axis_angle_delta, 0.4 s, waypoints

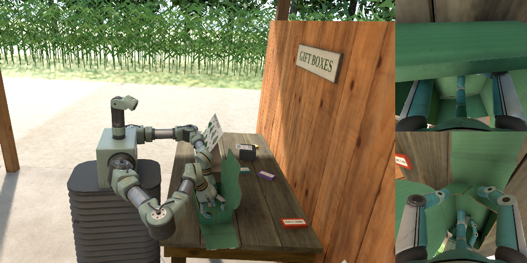R 467 -291 99, 49 9 -86, -78 50 -39, 56, tips 0 -33 146, 36 22 148, -28 16 146. L 476 -114 17, 13 -21 -97, 87 49 1, 25, tips 0 22 146, 14 -9 143, -20 -12 147. Base. Camera 168 -1367 904, 17 92 -36, 99 -16 5

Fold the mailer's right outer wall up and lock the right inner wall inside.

right position: -1.4 -9.9 0.0; rotation: 0.55 0.80 0.23 19.4; gripper: 5.0; thumb: 0.0 0.0 0.0; index: -0.7 -0.6 -0.1; middle: 0.1 0.0 0.0
left position: -0.1 -0.1 -0.9; rotation: 0.23 0.95 -0.20 0.4; gripper: 3.6; thumb: 0.0 0.2 0.1; index: 1.5 -0.5 0.7; middle: -0.1 0.0 0.0
base: 0.0 0.0 0.0
